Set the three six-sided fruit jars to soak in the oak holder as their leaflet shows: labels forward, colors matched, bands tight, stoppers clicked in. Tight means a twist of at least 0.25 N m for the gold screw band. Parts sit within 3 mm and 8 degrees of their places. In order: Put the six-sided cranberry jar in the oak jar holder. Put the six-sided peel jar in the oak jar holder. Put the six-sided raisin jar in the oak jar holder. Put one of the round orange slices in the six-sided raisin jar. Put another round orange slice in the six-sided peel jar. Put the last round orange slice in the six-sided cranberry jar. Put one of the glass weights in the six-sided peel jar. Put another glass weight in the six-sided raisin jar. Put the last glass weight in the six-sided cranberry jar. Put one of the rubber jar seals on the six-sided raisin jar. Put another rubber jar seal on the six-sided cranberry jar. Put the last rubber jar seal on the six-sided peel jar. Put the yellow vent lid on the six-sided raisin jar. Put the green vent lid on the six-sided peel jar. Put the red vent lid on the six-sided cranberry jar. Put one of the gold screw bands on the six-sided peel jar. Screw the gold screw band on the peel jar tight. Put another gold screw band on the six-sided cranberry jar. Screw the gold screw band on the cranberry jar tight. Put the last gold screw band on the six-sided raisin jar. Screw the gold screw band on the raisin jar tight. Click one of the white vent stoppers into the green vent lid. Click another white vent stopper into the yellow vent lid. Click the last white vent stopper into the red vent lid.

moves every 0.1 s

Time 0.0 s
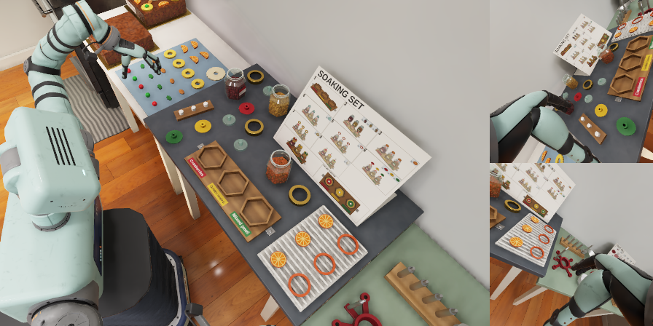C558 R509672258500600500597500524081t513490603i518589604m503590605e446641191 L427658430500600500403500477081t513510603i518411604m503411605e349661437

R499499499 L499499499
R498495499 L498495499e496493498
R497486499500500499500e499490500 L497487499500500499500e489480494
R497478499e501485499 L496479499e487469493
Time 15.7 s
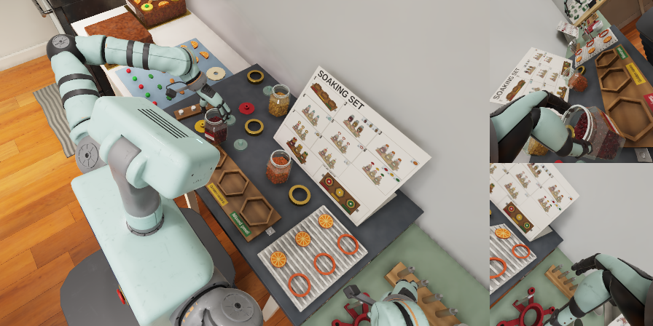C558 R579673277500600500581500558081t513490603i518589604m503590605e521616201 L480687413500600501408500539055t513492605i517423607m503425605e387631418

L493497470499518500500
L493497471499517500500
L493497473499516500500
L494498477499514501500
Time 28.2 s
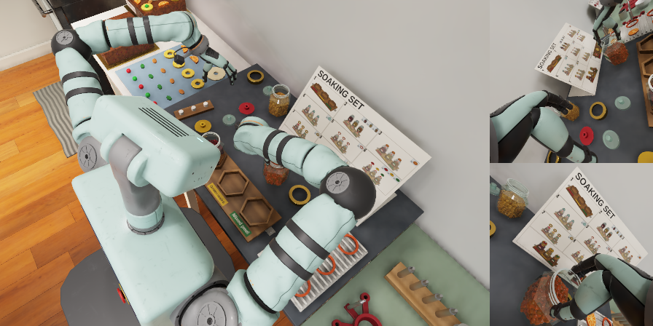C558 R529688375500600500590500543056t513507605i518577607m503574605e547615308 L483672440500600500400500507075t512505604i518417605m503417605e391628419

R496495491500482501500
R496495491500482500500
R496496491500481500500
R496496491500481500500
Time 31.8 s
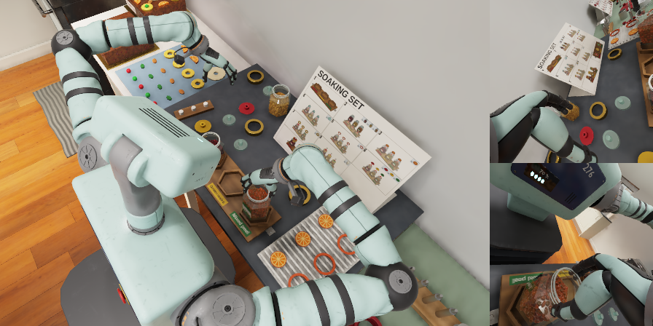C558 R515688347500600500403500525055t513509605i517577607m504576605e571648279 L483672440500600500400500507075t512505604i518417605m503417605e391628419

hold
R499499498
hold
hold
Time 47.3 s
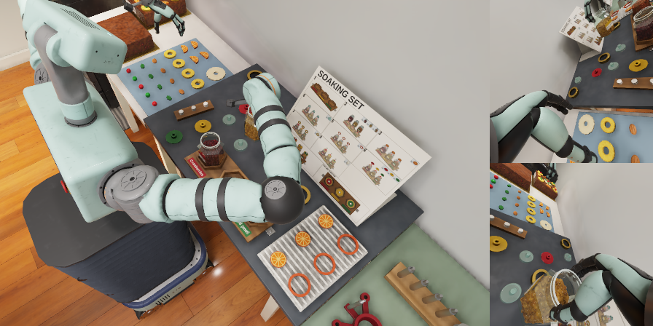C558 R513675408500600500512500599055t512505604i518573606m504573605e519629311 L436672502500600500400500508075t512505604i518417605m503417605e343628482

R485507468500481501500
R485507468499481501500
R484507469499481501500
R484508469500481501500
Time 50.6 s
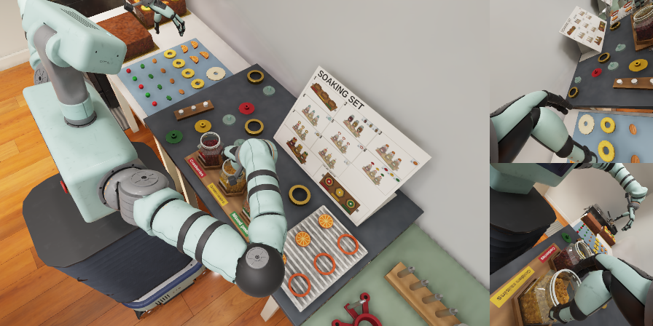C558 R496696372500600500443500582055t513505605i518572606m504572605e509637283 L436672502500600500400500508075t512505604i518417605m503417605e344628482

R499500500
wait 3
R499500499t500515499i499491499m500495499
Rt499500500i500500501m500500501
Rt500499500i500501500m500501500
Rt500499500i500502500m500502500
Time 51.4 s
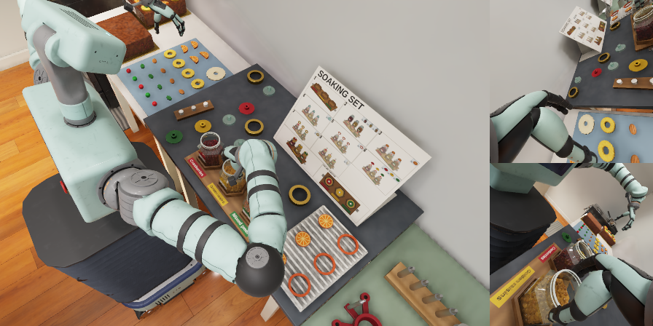C558 R496697372500600500443500582059t513502605i518574606m503574605e509637283 L436672502500600500400500508075t512505604i518417605m503417605e344628482

Rt501499500i500502500m500502500
Rt500498500i500503500m500503500
Rt500492500i500508500m500508500
Rt500493500m500508500
hold
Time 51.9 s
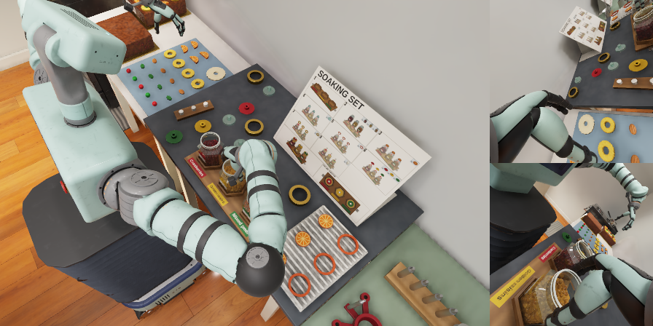C558 R496697372500600500443500582074t513495605i518582606m503582606e509638284 L436672502500600500400500508075t512505604i518417605m503417605e344628482

Rt500499500
R499496499
R499491499
R499486499t500501500
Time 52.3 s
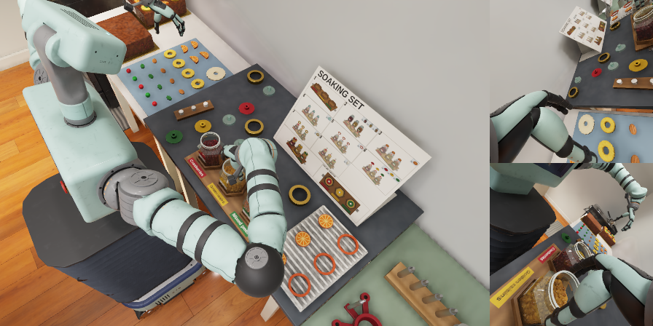C558 R495694372500600500443500582075t513495605i518583606m503583606e509637283 L436672502500600500400500508075t512505604i518417605m503417605e344628482

R499481499
R500480499
R500483500
R499489500
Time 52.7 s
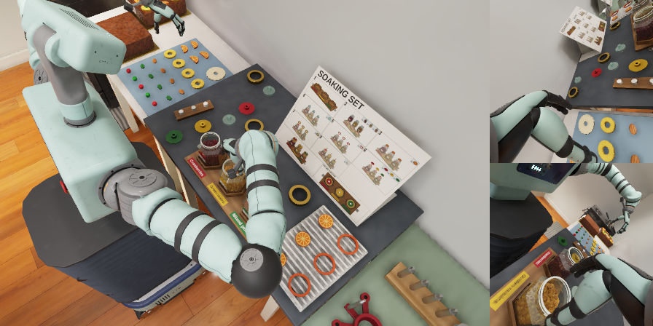C558 R495687372500600500443500582074t513496605i518583606m503583606e508635283 L436672502500600500400500508075t512505604i518417605m503417605e344628482

hold
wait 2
Ri500501500m500499500
Rt500498500i499502500m500488499
Rt500496499i497504499m500466486
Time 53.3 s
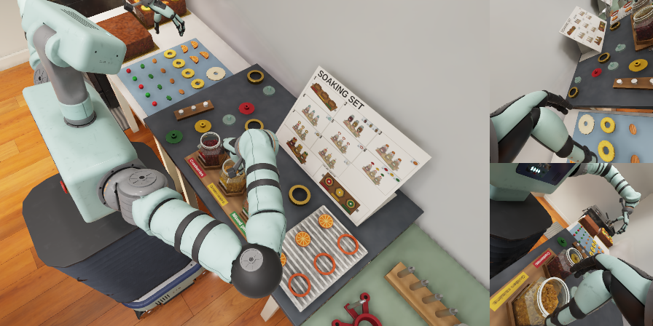C558 R495687372500600500443500582074t513495605i518584606m503580605e507634283 L436672502500600500400500508075t512505604i518417605m503417605e344628482

Rt500495499i496505499m501459470
Rt500495499i496504499m502468461
Rm502485470
hold
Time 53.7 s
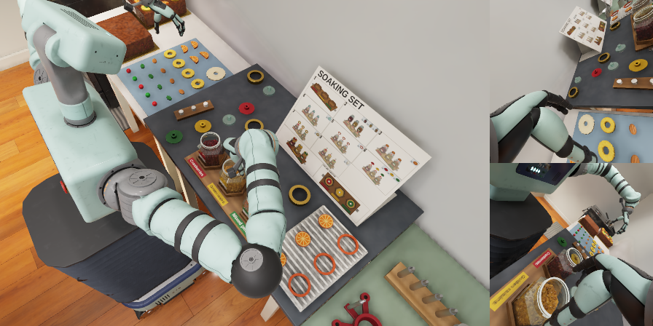C558 R495687372500600500443500582061t513490603i513588604m505538568e507634283 L436672502500600500400500508075t512505604i518417605m503417605e344628482

hold
Rm500500498
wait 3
R500498499
R500493499
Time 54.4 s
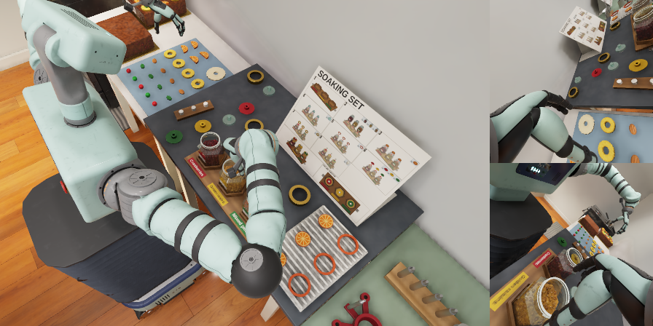C558 R496687372500600500443500582061t513489603i513589604m505537562e507634283 L436672502500600500400500508075t512505604i518417605m503417605e344628482

R500486498t500507501i500492501
R503480495500502500500t500513501i500487501
R509477490500505500500t500516501i500484501
R521488480501510501500t500513500i500493500
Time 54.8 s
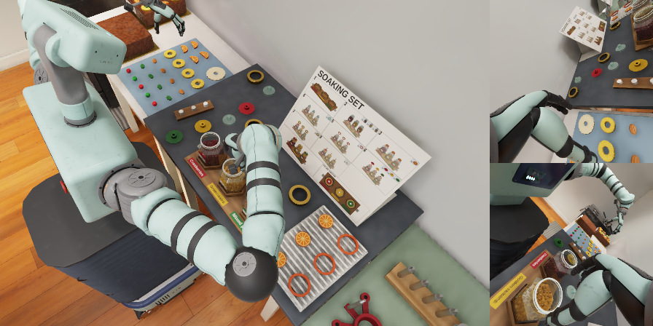C558 R498679370500600500446500584044t513500604i513577605m505537562e504632280 L436672502500600500400500508075t512505604i518417605m503417605e344628482

R532503470501515501500t500506500i500493500
R537510465500518500500t500504500i500495500
R538511464500518500500t500511500i500487500m500500498
R538511465501518500500t500504500i500496500m500499500
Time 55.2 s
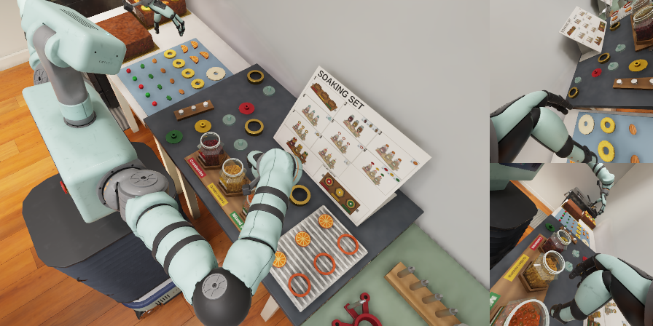C558 R513683356499600501469498595031t513509604i513568605m505537562e493628270 L436672502500600500400500508075t512505604i518417605m503417605e344628482

R539513465501518499500t499500500i500502500
R537517466500518499500m500500501e488499492
R535522468500517500500e494503494
R532527470500516500500
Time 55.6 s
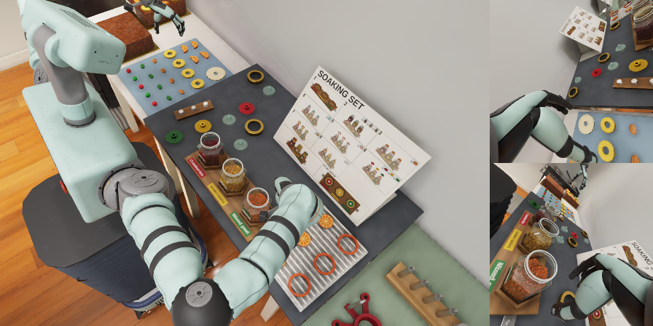C558 R530691342499600503495497600031t512509605i513569605m505537562e487627266 L436672502500600500400500508075t512505604i518417605m503417605e344628482

R530532472500515499500t500499500
R528534474500513499500
R526532476500512499500
R522527480500511499500
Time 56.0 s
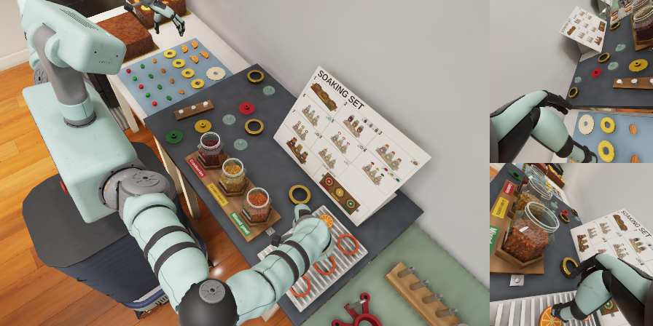C558 R543705330500600504516496599032t512509605i513570605m505537562e489629267 L436672502500600500400500508075t512505604i518417605m503417605e344628482

R516523485500508499500
R509518491499505499500
R503512496
R501505498500501500500
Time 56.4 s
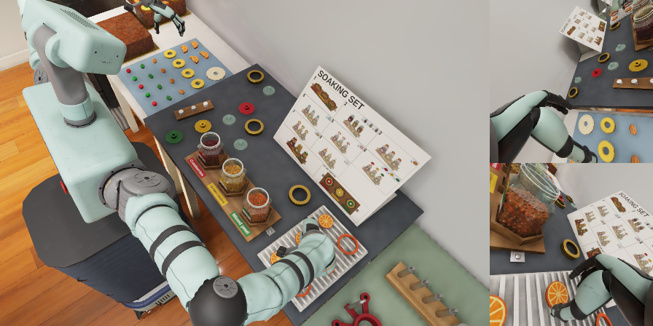C558 R548714325501600503524497597032t512509605i513570605m505537562e492631268 L436672502500600500400500508075t512505604i518417605m503417605e344628482

hold
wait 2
R499499500
hold
R499503501
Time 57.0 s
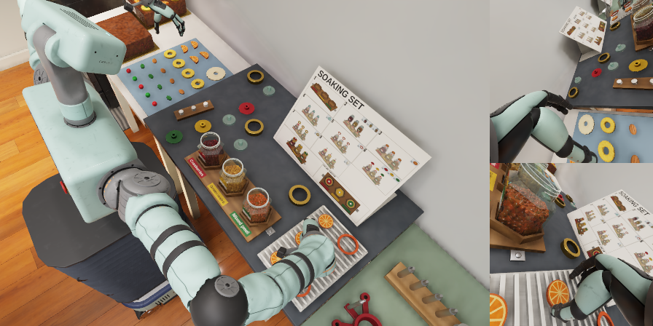C558 R548714325501600504525496597032t512509605i513570605m505537562e493632268 L436672502500600500400500508075t512505604i518417605m503417605e344628482

R500506502
R501508501
R500508500
R499506500
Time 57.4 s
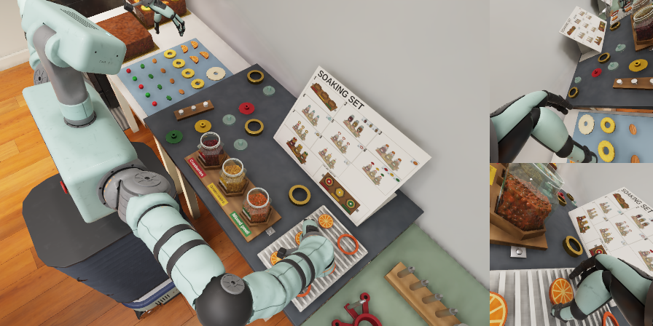C558 R548718326501600504525496597032t512509605i513570605m505537562e495633269 L436672502500600500400500508075t512505604i518417605m503417605e344628482

R499503499
R499501499
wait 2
Rt501499500
Rt501500500i500495500
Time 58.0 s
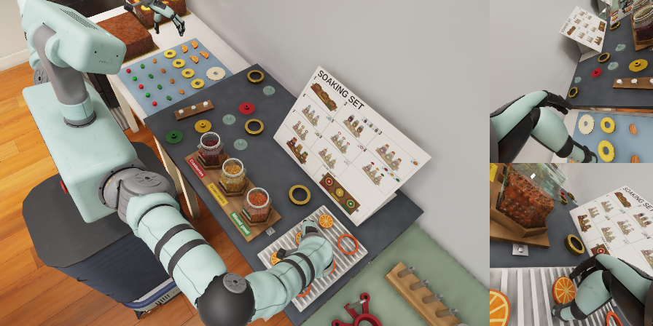C558 R548719326501600503525497597031t512509604i513570605m505537562e495634270 L436672502500600500400500508075t512505604i518417605m503417605e344628482

hold
Ri500495500
Rt501504500i500498500
Rt501506500i500497500m500500497
Ri500497500
Rt500507500i500495500
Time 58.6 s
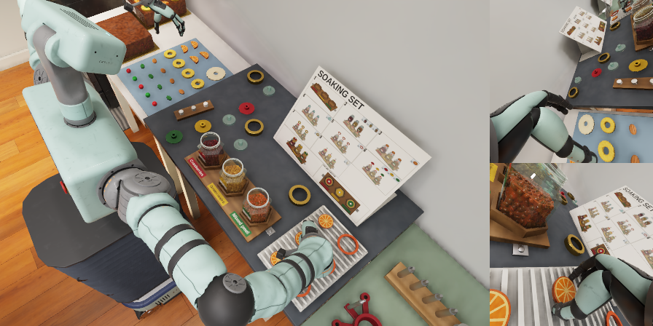C558 R548719326501600504525496597028t512511605i513566605m505537560e495634270 L436672502500600500400500508075t512505604i518417605m503417605e344628482

Rm500500497
Ri500494499
Rt500507499m500500497
hold
R499497500
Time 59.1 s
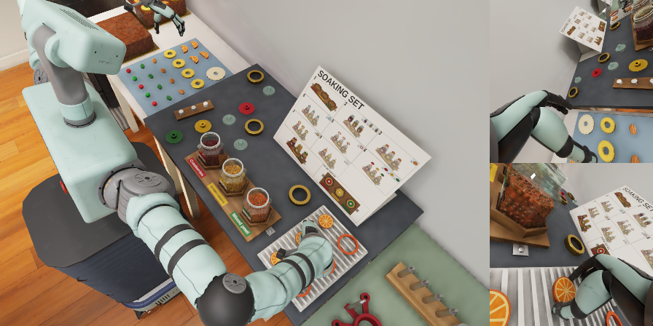C558 R548719326501600504525496597027t512511605i512565605m505537557e495634270 L436672502500600500400500508075t512505604i518417605m503417605e344628482

R499493500
R499487500
R498481500
R494476503500498500500
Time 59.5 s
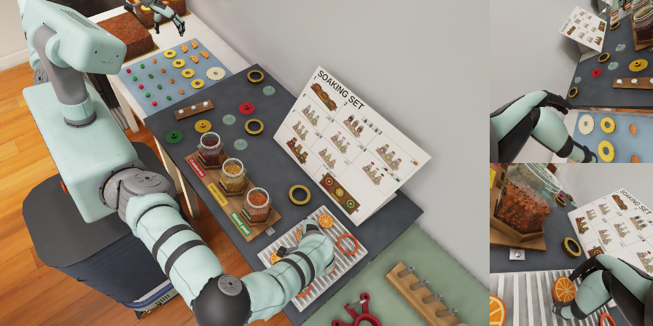C558 R548715326501600504525496597026t512512604i512565605m505537556e493632268 L436672502500600500400500508075t512505604i518417605m503417605e344628482

R489472508500495499500
R483469514500492500500
R477468519500490500500
R474466522500489500500
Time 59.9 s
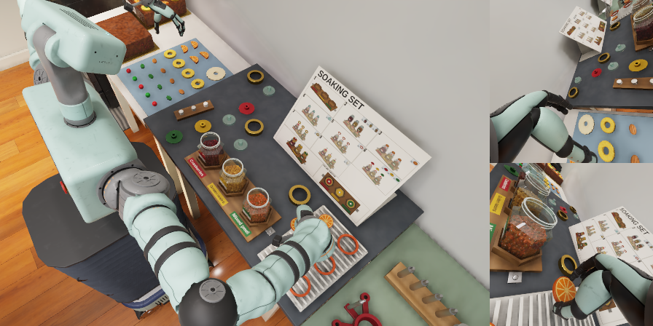C558 R541702332501600503514497599026t512512604i512565605m505537556e488628266 L436672502500600500400500508075t512505604i518417605m503417605e344628482

R472464524500488501500
R470468526500486501500
R467475528501484501500
R464484530501483501500
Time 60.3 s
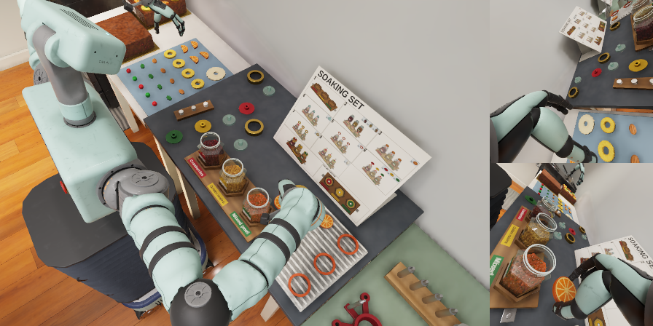C558 R528689343500600503494497600026t512512604i512565605m505537556e486627266 L436672502500600500400500508075t512505604i518417605m503417605e344628482

R462491532500483501500
R461496533500483501500
R461497534501482500500
R462497533501482500500
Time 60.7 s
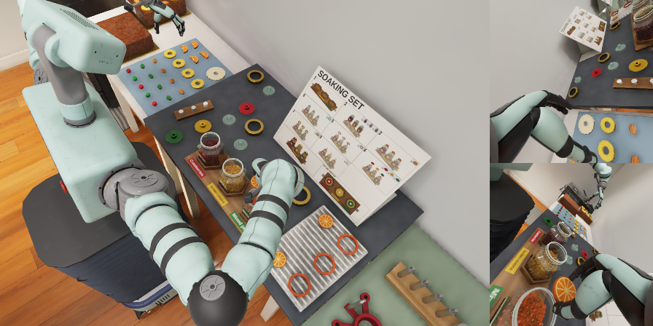C558 R512687358500600503468497595026t512512604i512565605m505537556e494629270 L436672502500600500400500508075t512505604i518417605m503417605e344628482

R463497530501484501500
R467498526501486501500
R474500521501488501500t499505500i501494500
R482503515500492501500e516503516
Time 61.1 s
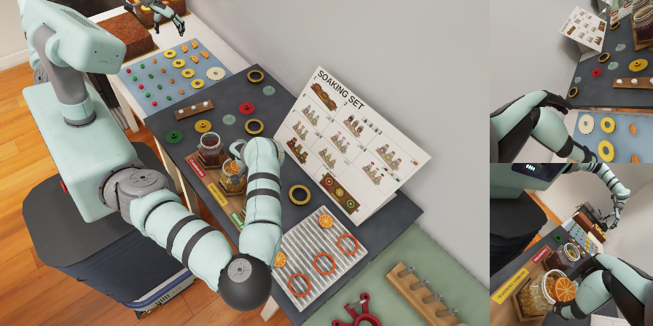C558 R498686370499600503448497586026t512512604i512565605m505537556e504633278 L436672502500600500400500508075t512505604i518417605m503417605e344628482

R489506508500496500500e510502512
R494505503501498500500i501495499
Rt500505499
R499499499i501496499
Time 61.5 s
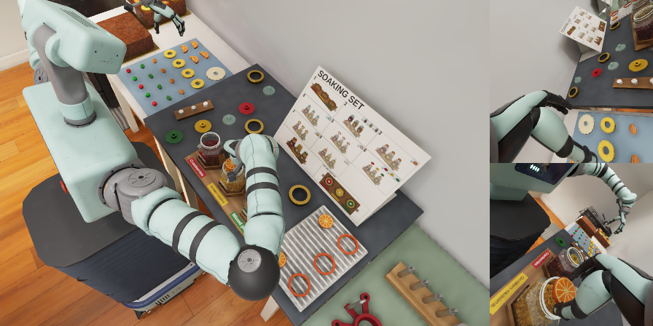C558 R495689372498600503445497583026t511512605i513564605m505537556e506633281 L436672502500600500400500508075t512505604i518417605m503417605e344628482

Ri500496500m500500501
Rt501505500
R500500499
R500501498i500495499
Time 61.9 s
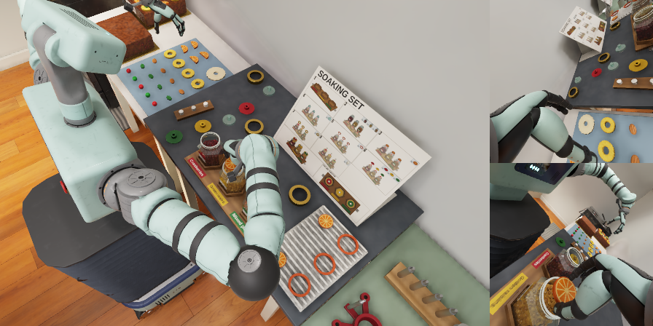C558 R495689372498600503445496583026t511512604i513565605m505537557e506634281 L436672502500600500400500508075t512505604i518417605m503417605e344628482

R500503498t501504500
R500504498
R500503499
R499502499
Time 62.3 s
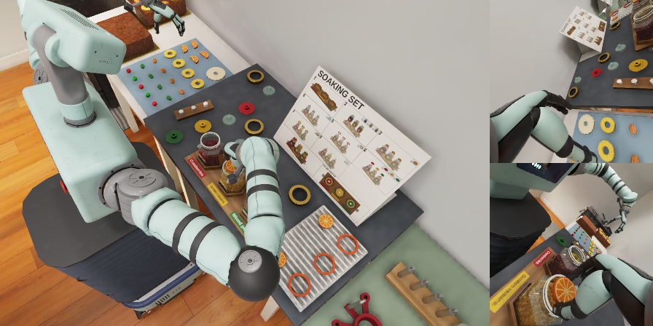C558 R496691372498600503445496583027t512511605i513565605m505537557e506634281 L436672502500600500400500508075t512505604i518417605m503417605e344628482

R499501499t500503500i500498500
Rt499500500i500500501
Rt500499500i500501500
Rt500498500i500501500
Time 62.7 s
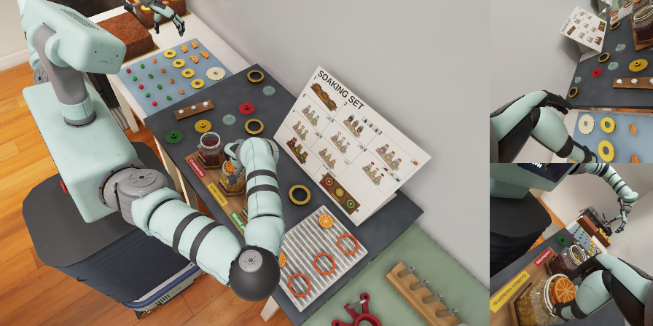C558 R496691372498600503445496583028t511511605i513566606m505537557e507634281 L436672502500600500400500508075t512505604i518417605m503417605e344628482

Rt500497500i500502500
Rt500497500i500503500
Rt500497500i500504500
Rt501498500m500500503
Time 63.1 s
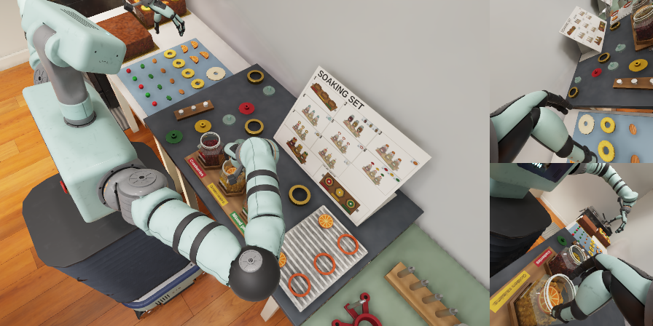C558 R496691372498600503445496583033t511508605i513569605m505537557e507634281 L436672502500600500400500508075t512505604i518417605m503417605e344628482

Rt501499500i500503500m500500504
Rm500500504
Rt501500500
hold
Rm500500501
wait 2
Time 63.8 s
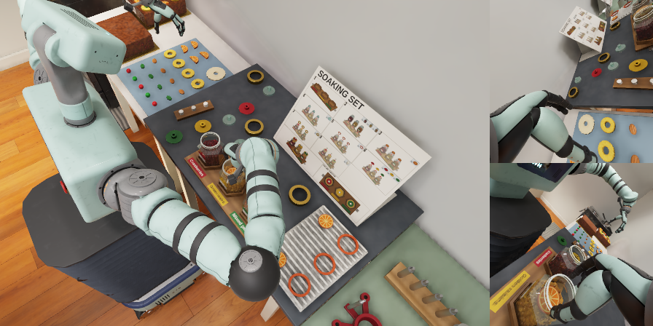C558 R496691372498600503445496583035t513507605i513571605m505537562e507634281 L436672502500600500400500508075t512505604i518417605m503417605e344628482

R499494499
R499487499t500502500i500499500
R501479497t500504500i500496500m500500499
R504476492500503500500t500502500i500499500m500500501
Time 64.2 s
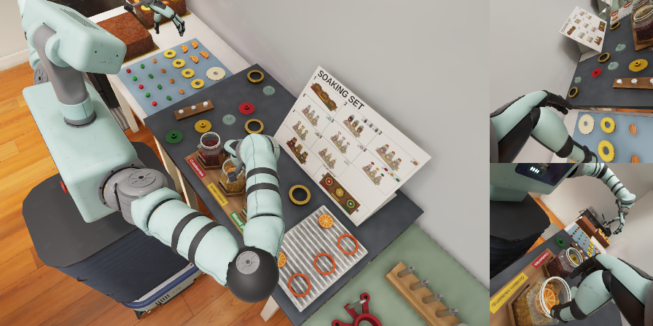C558 R496686371498600503445496583033t513508605i513570605m505537562e505633280 L436672502500600500400500508075t512505604i518417605m503417605e344628482

R510484479500509500500t500503500i500496500m500500499
R517495466500514500500t500499500i500501500m500500501
R521501459500516500500
R522504457500517500500
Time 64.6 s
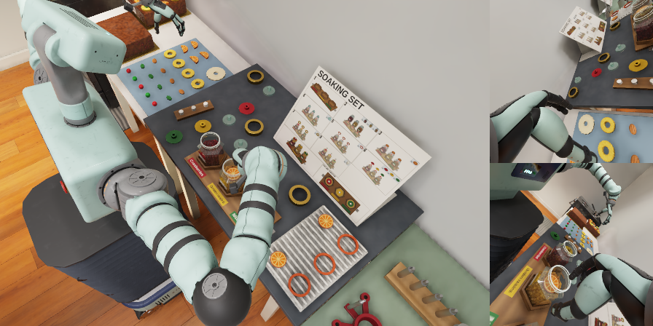C558 R503683359499600504461496592031t513509605i513569605m505537562e491628269 L436672502500600500400500508075t512505604i518417605m503417605e344628482

R522504457499517500500
R522504458499517500500e465494483
R523505458499517500500
R523505458499517500500
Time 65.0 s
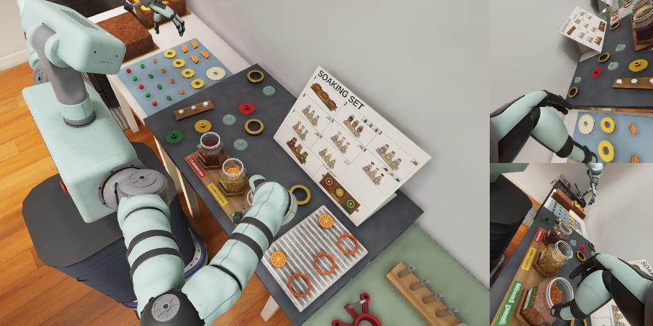C558 R513686340499600504487496599032t513509605i513570605m505537563e475624261 L436672502500600500400500508075t512505604i518417605m503417605e344628482

R522508459499517500500
R521514460499516499500
R518525465500514499500
R516534470500512500500
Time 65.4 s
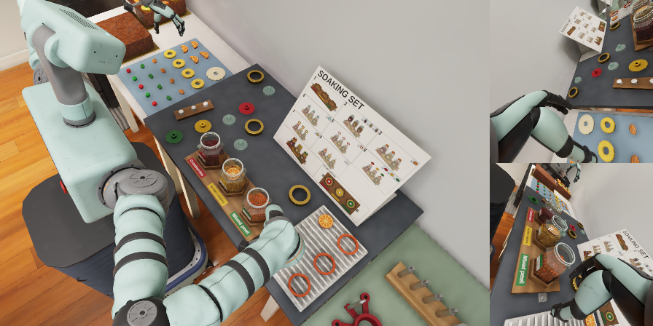C558 R522693323501600504511496599032t513509605i513570605m505537563e467623259 L436672502500600500400500508075t512505604i518417605m503417605e344628482

R514536474499511500500
R512534477499510500500
R509529482499507499500e508511499
R507524487499505499500e507512498
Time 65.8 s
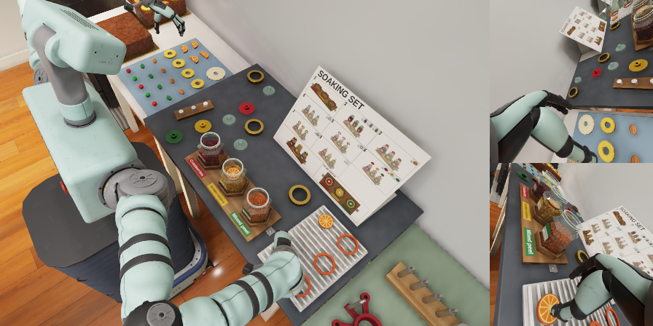C558 R528708313501600504525496597032t513509605i513570605m505537563e470627258 L436672502500600500400500508075t512505604i518417605m503417605e344628482

R504517492
R501511496499502500500
R500505498
hold
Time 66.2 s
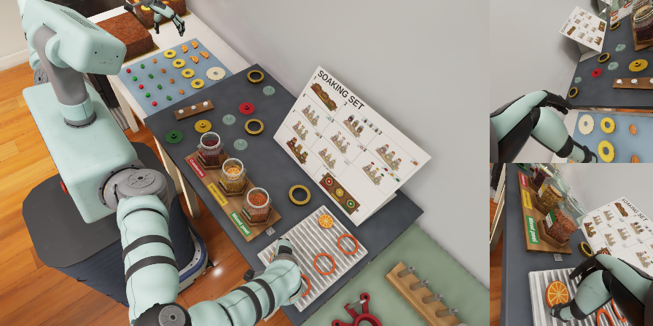C558 R529714311501600503528497596032t513509605i513570605m505537563e472629258 L436672502500600500400500508075t512505604i518417605m503417605e344628482

hold
hold
hold
R500503500502492499500
R500507500503486499500
